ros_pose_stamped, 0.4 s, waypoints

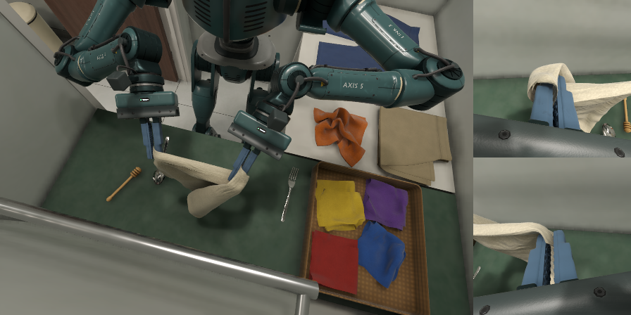R 493 -91 1099, 83 23 -50, 26 -97 0, 6. L 518 87 1109, 80 -33 -50, -37 -93 2, 2. Base. Camera 637 89 1530, -36 -2 -93, -17 99 5
right_pose: {position: {x: 0.4932, y: -0.0908, z: 1.0986}, orientation: {x: -0.860, y: -0.112, z: -0.494, w: 0.067}}
right_gripper: {position: 0.0060}
left_pose: {position: {x: 0.5181, y: 0.0867, z: 1.1092}, orientation: {x: 0.851, y: -0.156, z: 0.491, w: 0.103}}
left_gripper: {position: 0.0022}
base: {forward: 0.0000, left: 0.0000, turn_left: 0.000}

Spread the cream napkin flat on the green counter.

right_pose: {position: {x: 0.4987, y: -0.1048, z: 1.1094}, orientation: {x: -0.861, y: -0.085, z: -0.499, w: 0.052}}
right_gripper: {position: 0.0000}
left_pose: {position: {x: 0.5222, y: 0.1016, z: 1.1050}, orientation: {x: 0.856, y: -0.149, z: 0.489, w: 0.082}}
left_gripper: {position: 0.0000}
base: {forward: 0.0000, left: -0.0001, turn_left: 0.000}
